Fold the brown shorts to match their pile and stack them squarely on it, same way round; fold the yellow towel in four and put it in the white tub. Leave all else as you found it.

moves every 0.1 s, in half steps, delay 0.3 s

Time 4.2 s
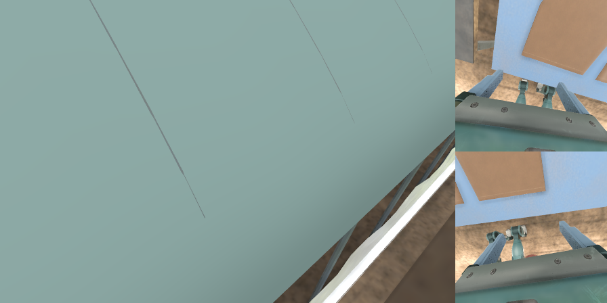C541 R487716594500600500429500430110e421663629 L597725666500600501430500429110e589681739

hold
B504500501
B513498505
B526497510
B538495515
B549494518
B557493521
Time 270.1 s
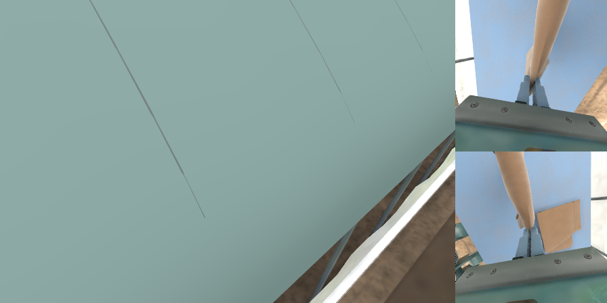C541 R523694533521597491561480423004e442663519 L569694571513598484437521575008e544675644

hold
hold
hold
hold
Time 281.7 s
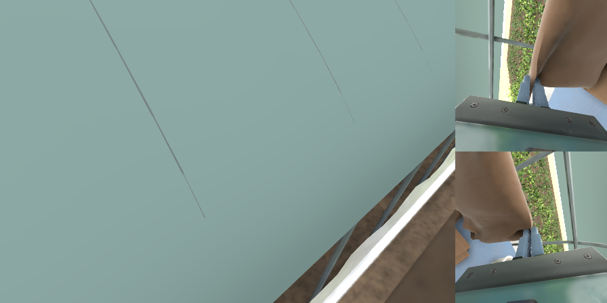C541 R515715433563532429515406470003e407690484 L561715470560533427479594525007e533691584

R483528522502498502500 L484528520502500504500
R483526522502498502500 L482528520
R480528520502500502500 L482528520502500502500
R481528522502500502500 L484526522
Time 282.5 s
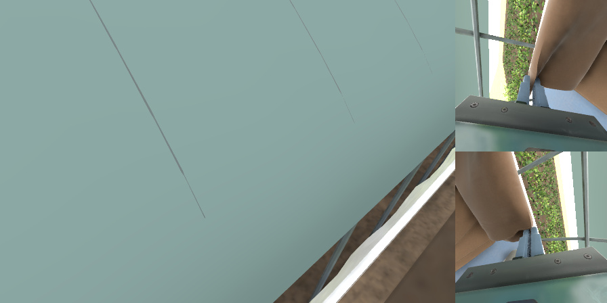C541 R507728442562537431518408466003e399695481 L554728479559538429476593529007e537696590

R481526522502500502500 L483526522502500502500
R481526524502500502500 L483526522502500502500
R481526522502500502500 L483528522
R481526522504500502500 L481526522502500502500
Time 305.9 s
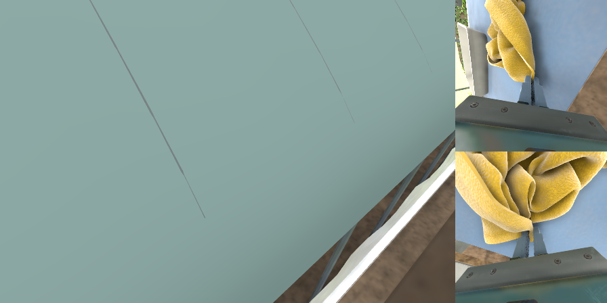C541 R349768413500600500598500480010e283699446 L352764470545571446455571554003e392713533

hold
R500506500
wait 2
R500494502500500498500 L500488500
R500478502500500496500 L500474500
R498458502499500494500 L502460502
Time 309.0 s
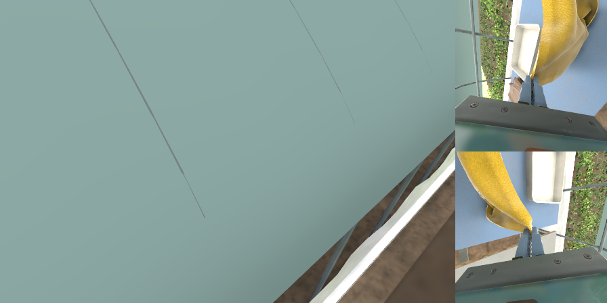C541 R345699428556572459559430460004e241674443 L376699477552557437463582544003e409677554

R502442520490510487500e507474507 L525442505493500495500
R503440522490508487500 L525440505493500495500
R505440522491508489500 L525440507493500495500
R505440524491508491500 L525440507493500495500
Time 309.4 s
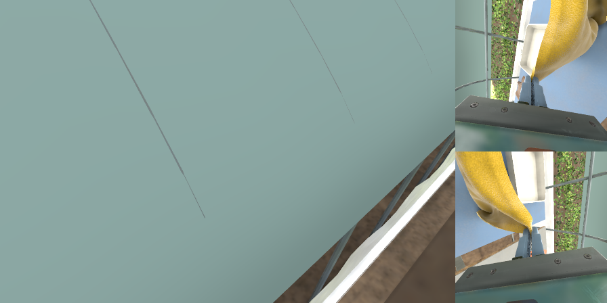C541 R345686432560561448547421461004e241668444 L382686478554552435466585540003e411672559

R505440524491508491500 L523440505493500493500
R505440522491508491500 L521438506493500493500
R506438519489508489500 L521438506493500495500e498476520
R506438519489510489500 L521438506493500495500
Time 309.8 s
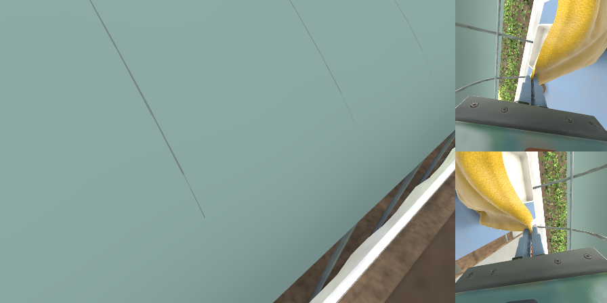C541 R346674437561553441539415464004e244663446 L388674479556547432470588536003e411668564

R506436517489510489500e518462518 L519438506491500493500
R506436513489508489500 L513436505491500493500
R505436509491508489500 L509436505493500495500
R505436505493504491500 L506436503493500495500
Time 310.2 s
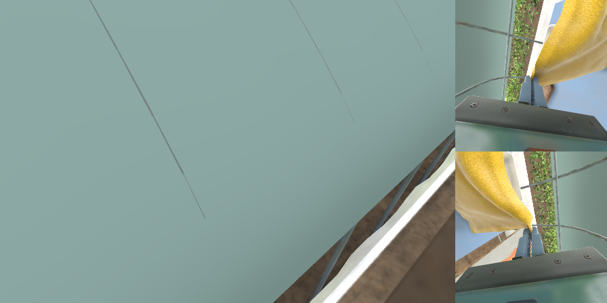C541 R347660442560544433530410468004e249656449 L392660480558541430474591532003e411664567

R504436503493502495500 L504438503493500495500
R502442502494500497500 L502442504495500495500
R502450504493500495500 L500450504496500497500
R500460502 L502462502496500497500
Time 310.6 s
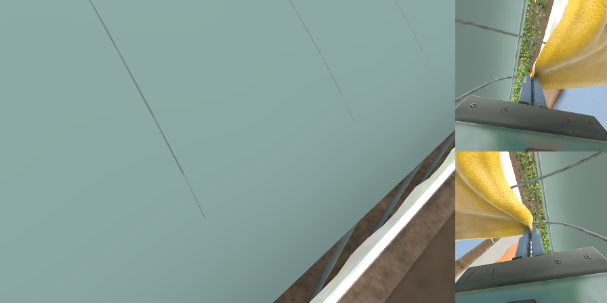C541 R348647443560536428523407472004e252650452 L394646481560535428477594527003e409659568

R500472500496500497500 L502474500496500497500
R502486500 L500486500
hold
R500500500
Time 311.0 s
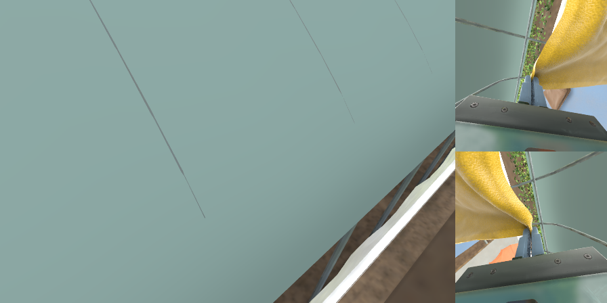C541 R349637444560532427520405476004e253647454 L394637482560532427480595524003e407656568

hold
hold
hold
hold
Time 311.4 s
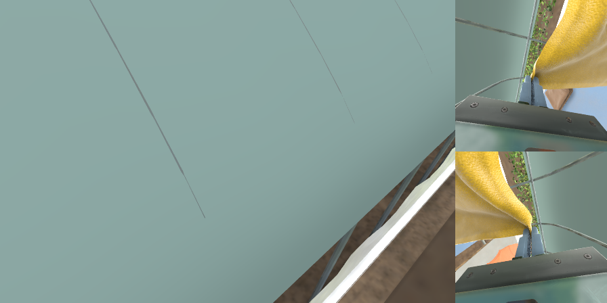C541 R349636444561531427520405477004e253647454 L394636482561531427481595524003e407656568

hold
hold
hold
hold
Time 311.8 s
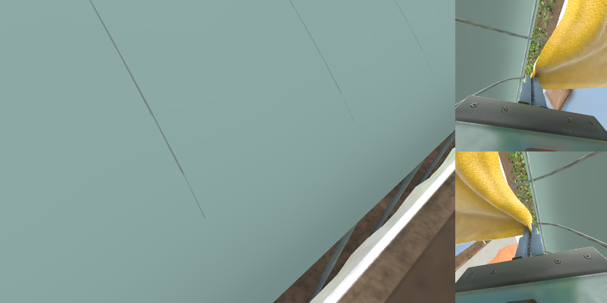C541 R349636444561531427520405477004e253647454 L394636482561531427480595524003e407656568

hold
hold
hold
hold
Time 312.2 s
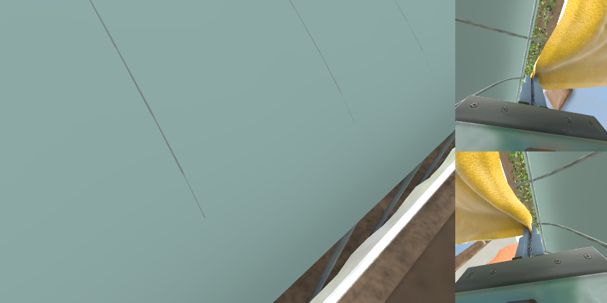C541 R349636444561531427520405477004e253647454 L394636482561531427480595524003e407656568

hold
hold
hold
hold
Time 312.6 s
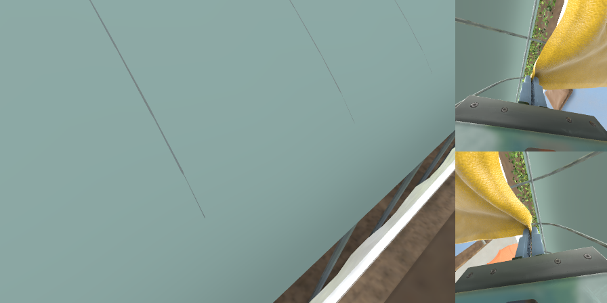C541 R349636444561531427520405477004e253647454 L394636482561531427480595524003e407656568

hold
hold
hold
hold
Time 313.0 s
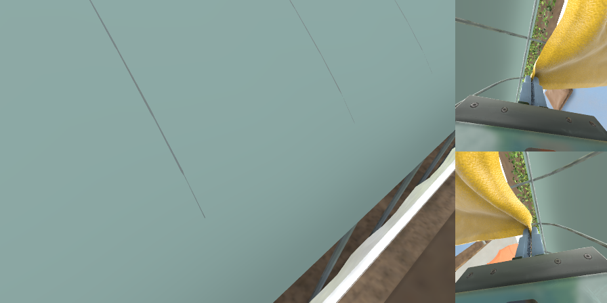C541 R349636444561531427520405477004e253647454 L394636482561531427480595524003e407656568

hold
hold
hold
hold
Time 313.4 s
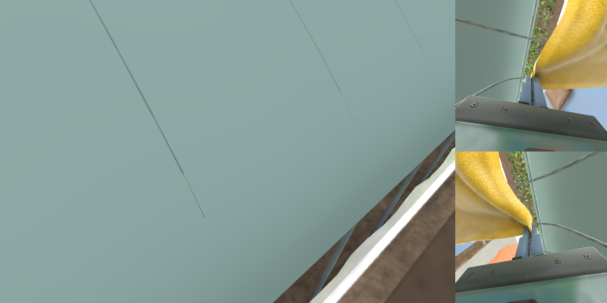C541 R349636444561531427520405477004e253647454 L394636482561531427480595524003e407656568

hold
hold
hold
hold
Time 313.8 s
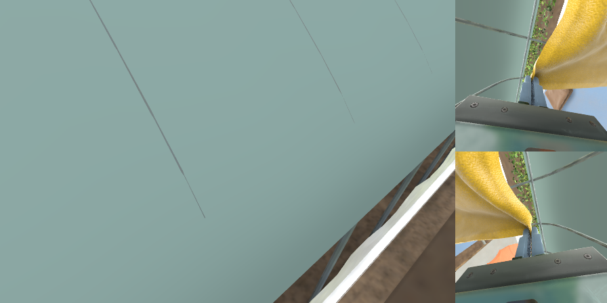C541 R349636444561531427520405477004e253647454 L394636482561531427480595524003e407656568

hold
hold
hold
hold
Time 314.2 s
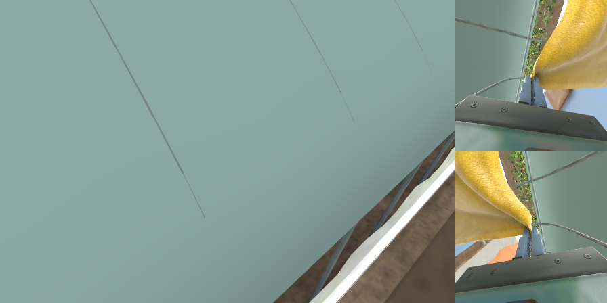C541 R349636444561531427520405477004e253647454 L394636482561531427480595524003e407656568

hold
hold
hold
hold
hold
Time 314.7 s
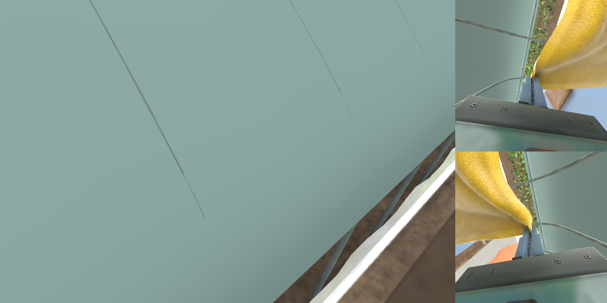C541 R349636444561531427520405477004e253647454 L394636482561531427480595524003e407656568

hold
hold
hold
hold
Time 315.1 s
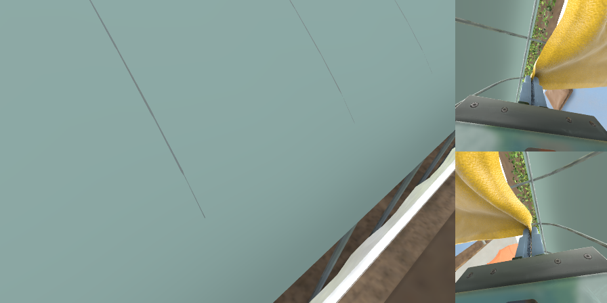C541 R349636444561531427520405477004e253647454 L394636482561531427480595524003e407656568

hold
hold
hold
hold
hold
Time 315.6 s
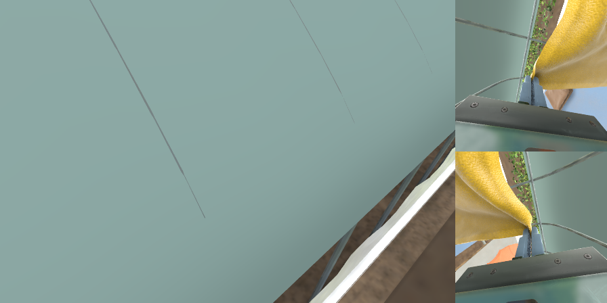C541 R349636444561531427520405477004e253647454 L394636482561531427480595524003e407656568

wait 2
R499504506500500500500 L501504508
R500508514502500502500 L502508516500500502500
R501512524e501492508 L503512526502500502500
R499516528502500502500 L504516532502500502500e509504527
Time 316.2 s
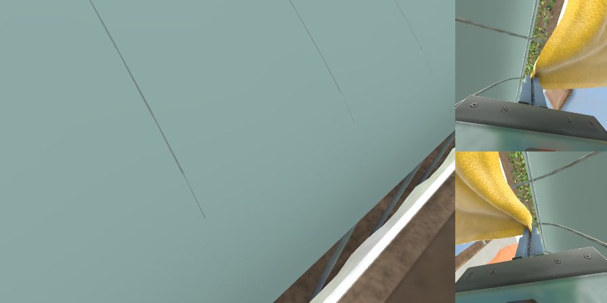C541 R349636444561531427520405476004e253647454 L394636482561531427480595524003e407656568

R498518530502500502500 L504518534502500502500
R498518530504500502500 L504518534504500503500
R500522530504500502500 L504522534
R499522528502500504500 L504522534504500503500
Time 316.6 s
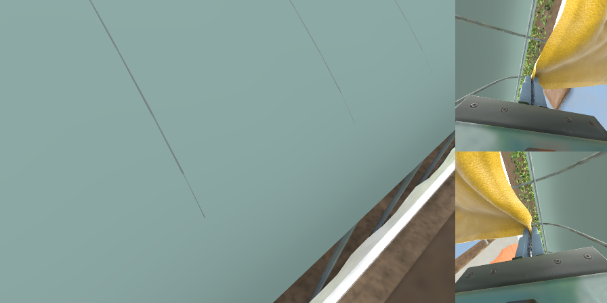C541 R349639449560533427521406475004e253646455 L395639488560532427479595525003e409658573

R499524528502500504500 L504524534
R499524528504500503500 L504524532502500504500
R499526526 L504524530504500503500
R499526526504500502500 L506524530
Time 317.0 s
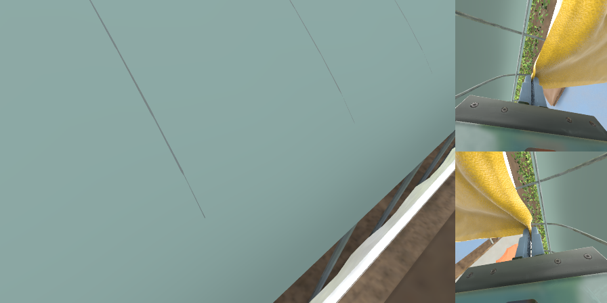C541 R348643455559536428523407473004e255645456 L396643495559536428477593528003e412660579

R499526526504500503500 L504528530504500502500
R501528526504500503500 L503528528504500503500
R501530524504500503500 L505528526504500503500
R500532520504500503500 L505530524504500503500
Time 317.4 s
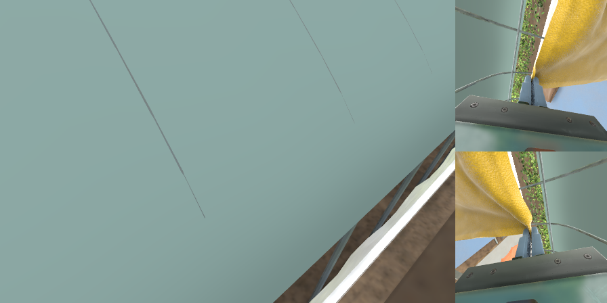C541 R348649461559539429525408470004e258645456 L397649501559539429475592530003e414664585

R504532516504500503500 L508534517504500503500
R507534507504500503500 L511536511504498503500
R514534496504500503500e508506497 L516534500504498503500
R519532488504500503500 L519532490504500503500
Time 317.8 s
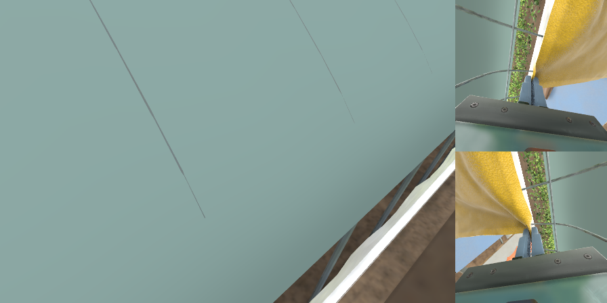C541 R348655466558543430527410467004e260645456 L397655507558542430473591533003e415668590

R520528483504500503500 L520530483504500503500
R520528480504500503500 L520528482504500503500
R517528478 L519524478
R519524478502500502500 L521524475502500502500
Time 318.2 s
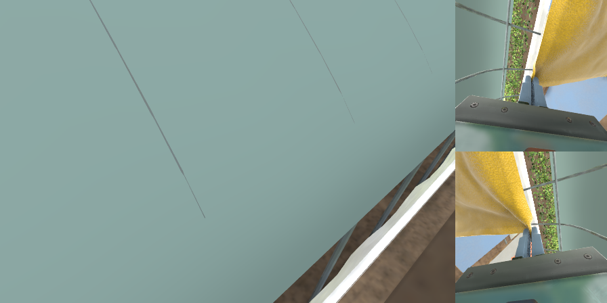C541 R351662465556546432530411465004e263647455 L401663506557546432471589536003e416672591

R519522476 L521522475502500502500e502506500
R521522475502500502500 L519524476502500502500e502506498
R519524476 L519522476
R519524476502500502500 L519524476502500502500
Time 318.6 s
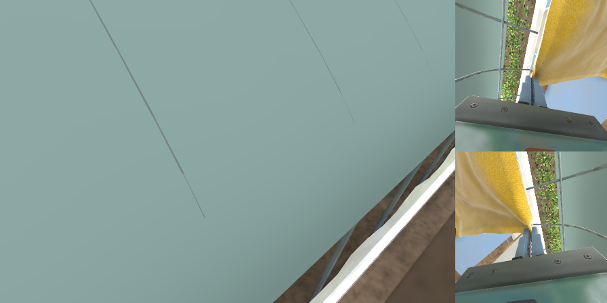C541 R355668460555549433531413463004e265650453 L405668502556549433469587537003e417674590

R517524476 L519526478
R517526478502500502500 L519526478502500502500
R517526478 L519526478
R517528478502500502500 L517526478
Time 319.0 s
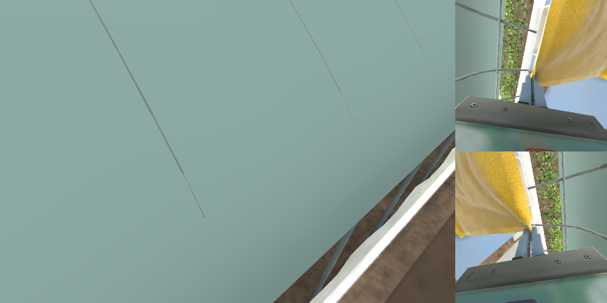C541 R360673455555550433532414461004e266654451 L409673496555550434468586539003e418677589

R517526478 L517528478502500502500
R517528478 L517528478
R517528478502500500500 L517528478
R518528480 L518528480
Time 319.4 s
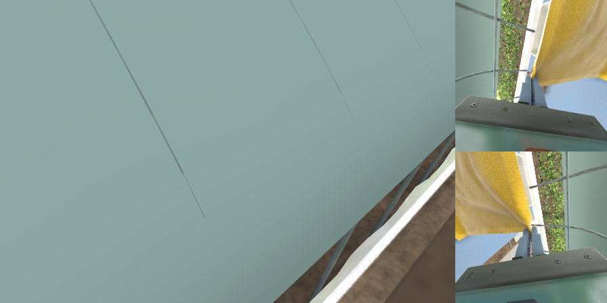C541 R364679450554552434533414461004e268657450 L413679492555551434467586539003e418680587

R518526480502500502500 L518526480502500502500
R517526478e508508499 L517528478
R517526478 L517528478
R518526480502500500500 L520528480
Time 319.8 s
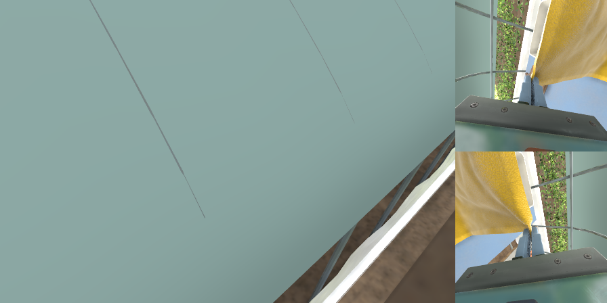C541 R367685445554552434533415460004e270661448 L417685487554552434467585540003e419682585

R518528480502500502500 L518526480502500502500
R517528478 L517528478
R517528478 L517528478
R517528478502500502500 L518526480
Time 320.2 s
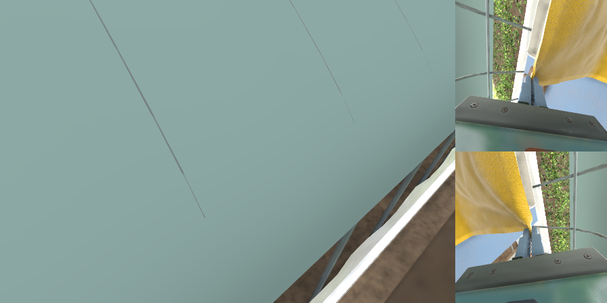C541 R371691441554554435534416459004e273664448 L421691482554553435466585541003e419685583

R517526478 L518526480
R518526480 L517528478502500502500
R518526480 L517528478
R517528478 L517528478e499502488
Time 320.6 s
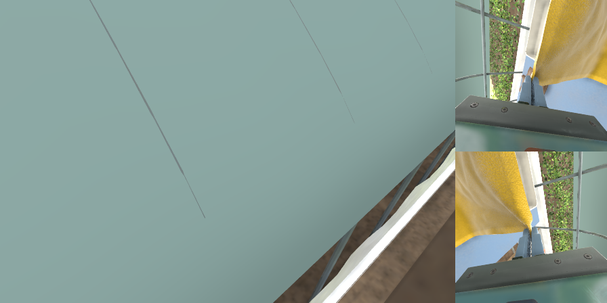C541 R375697436553555435535416458004e275667447 L425697478554554435465584542003e419688581

R517528478502500502500 L520528480e499504490
R517526478 L518526480
R518528480 L518528480502500502500
R518528480 L517526478
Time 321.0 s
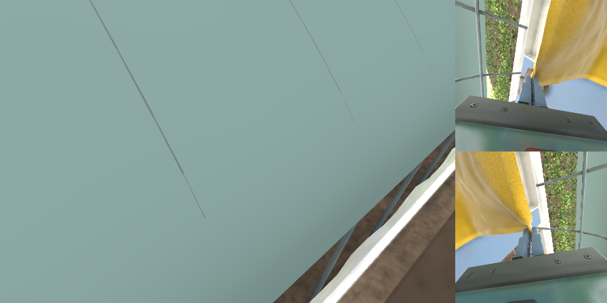C541 R379703431553555436535417458004e278671447 L429703473553555436465583543003e419689578

R516528478 L517526478
R516526478502500500500 L518528480
R517526478502500502500 L516528480
R518526480 L518528480502500502500
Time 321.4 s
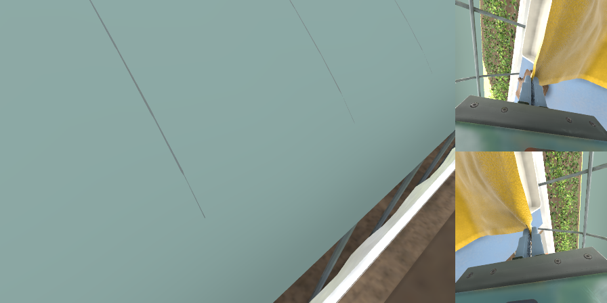C541 R383709427553556436536417457004e281675447 L433708468553556436464583543003e418691575

R516524482 L516524480
R514522484e513506505 L512522484
R510516487 L511516489
R507510491 L507510491
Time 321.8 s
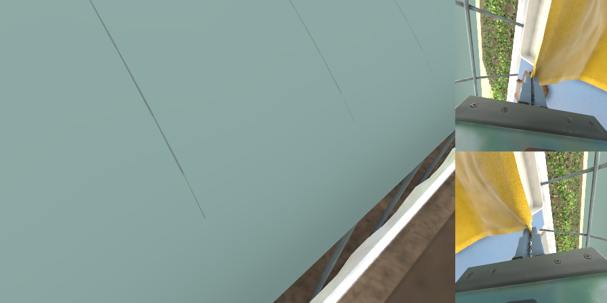C541 R387714422552557437537418456004e284679447 L437714464552557437463582544003e417694571

hold
L500502498
hold
R500500500502500502500
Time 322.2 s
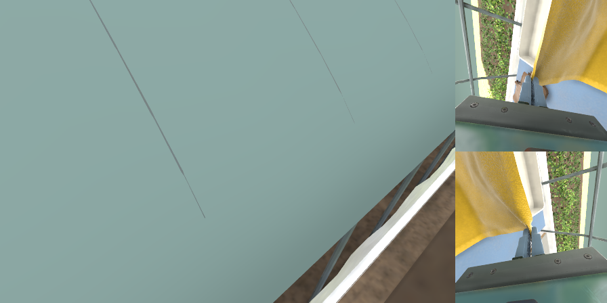C541 R389717420552557437536418456004e285679448 L439717461552557437463582544003e417695570

hold
hold
hold
hold
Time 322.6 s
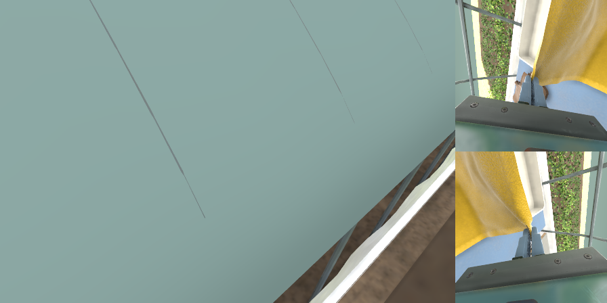C541 R389717420552558437537418456004e285679448 L439717461552557437464582544003e417695570

hold
hold
hold
hold
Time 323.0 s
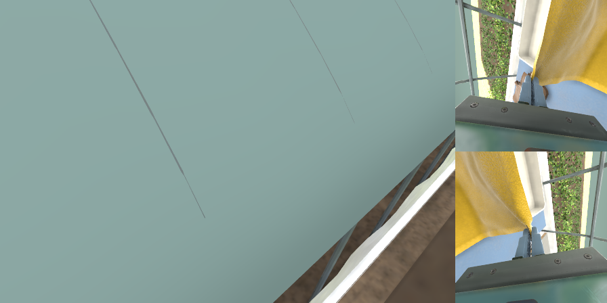C541 R389717420552558437537418456004e285679448 L439717461552557437464582544003e417695570

hold
R494500503 L495500507
R487502508 L487500512
R479502513 L480502517
R476502515500498500500 L474504521
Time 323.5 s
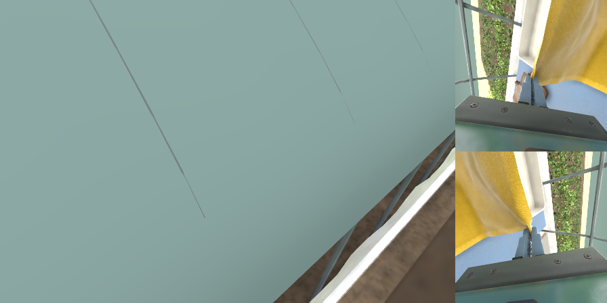C541 R388717420552558437537418456004e285679448 L438717462552557437463582544003e417695570

R476504517 L473504525500498500500
R476506517 L473506525
R476508519 L473508523
R474508519 L475508523
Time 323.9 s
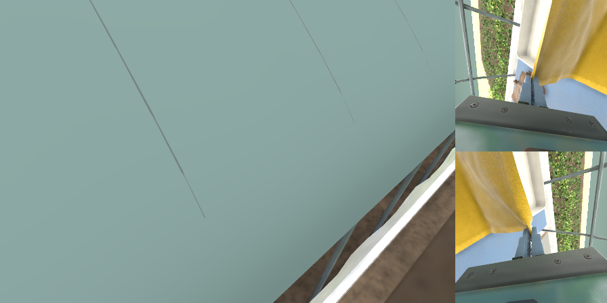C541 R384718423553557437537418456004e281679446 L433718466553557437463582544003e418696574

R474510519 L473508523502498500500
R476510519500498500500 L475510525
R478514519 L477514525500498502500e502498514
R478518519502500502500 L477518525
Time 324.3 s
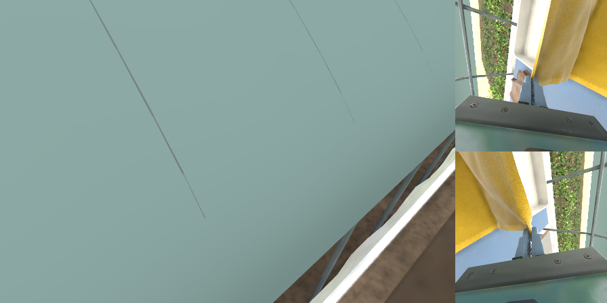C541 R378720427553557437537418457004e276679444 L427720471553557438463582544003e418697577

R478520519502500502500 L477520523
R478522519 L478524521
R480524518e492506497 L480524520502498500500
R482526518e492504497 L480524520
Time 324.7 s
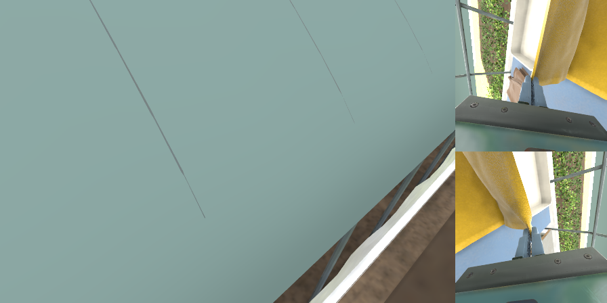C541 R373723431553558438538418456004e273680443 L422723477553558438462582543003e419697580

R482526516500498502500 L482524520
R482526516 L482526520
R482526516 L482528518
R482526516502500502500 L480528518502498502500
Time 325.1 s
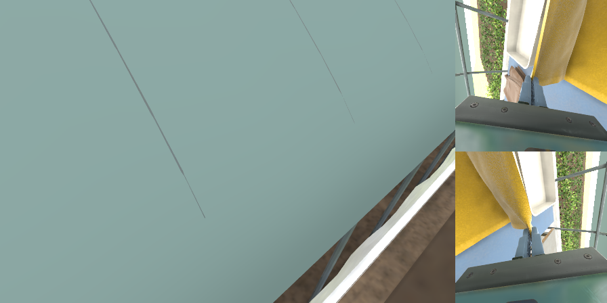C541 R369728435554558439539419457004e271682442 L417728481554558439462581544003e419700583

R482528516 L482526518
R482528516 L482528518
R484528516 L482530518
R484530514 L484530518
